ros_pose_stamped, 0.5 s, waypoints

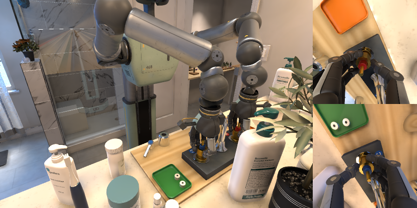R 562 -95 84, -7 3 -100, -95 30 8, 30, tips 0 -21 144, 23 12 144, 0 26 147, -23 15 145. L 561 109 85, -8 5 -100, 83 -54 -9, 29, tips 0 21 144, 23 -13 144, 0 -26 147, -23 -12 144. Base. Camera 863 -468 467, -77 48 -41, 53 85 -1
right_pose: {position: {x: 0.5615, y: -0.0952, z: 0.0844}, orientation: {x: 0.589, y: -0.807, z: -0.035, w: 0.020}}
right_gripper: {position: 0.0296}
right_thumb: {thumb_x: 0.0000, thumb_y: -0.0212, thumb_z: 0.1442}
right_index: {index_x: 0.0230, index_y: 0.0120, index_z: 0.1442}
right_middle: {middle_x: 0.0000, middle_y: 0.0261, middle_z: 0.1467}
right_ring: {ring_x: -0.0230, ring_y: 0.0154, ring_z: 0.1451}
left_pose: {position: {x: 0.5614, y: 0.1086, z: 0.0853}, orientation: {x: -0.878, y: -0.476, z: 0.021, w: 0.041}}
left_gripper: {position: 0.0295}
left_thumb: {thumb_x: 0.0000, thumb_y: 0.0212, thumb_z: 0.1440}
left_index: {index_x: 0.0230, index_y: -0.0129, index_z: 0.1437}
left_middle: {middle_x: 0.0000, middle_y: -0.0260, middle_z: 0.1472}
left_ring: {ring_x: -0.0230, ring_y: -0.0124, ring_z: 0.1441}
base: {forward: 0.0000, left: 0.0000, turn_left: 0.000}

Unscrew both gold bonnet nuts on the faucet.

right_pose: {position: {x: 0.5588, y: -0.0899, z: 0.0849}, orientation: {x: 0.921, y: -0.387, z: -0.017, w: 0.035}}
right_gripper: {position: 0.0142}
right_thumb: {thumb_x: 0.0000, thumb_y: -0.0105, thumb_z: 0.1403}
right_index: {index_x: 0.0230, index_y: 0.0144, index_z: 0.1445}
right_middle: {middle_x: 0.0000, middle_y: 0.0159, middle_z: 0.1439}
right_ring: {ring_x: -0.0230, ring_y: 0.0150, ring_z: 0.1451}
left_pose: {position: {x: 0.5613, y: 0.1129, z: 0.0855}, orientation: {x: -0.504, y: -0.863, z: 0.035, w: 0.027}}
left_gripper: {position: 0.0142}
left_thumb: {thumb_x: 0.0000, thumb_y: 0.0123, thumb_z: 0.1411}
left_index: {index_x: 0.0230, index_y: -0.0138, index_z: 0.1447}
left_middle: {middle_x: 0.0000, middle_y: -0.0098, middle_z: 0.1423}
left_ring: {ring_x: -0.0230, ring_y: -0.0140, ring_z: 0.1443}
base: {forward: -0.0003, left: -0.0004, turn_left: 0.000}
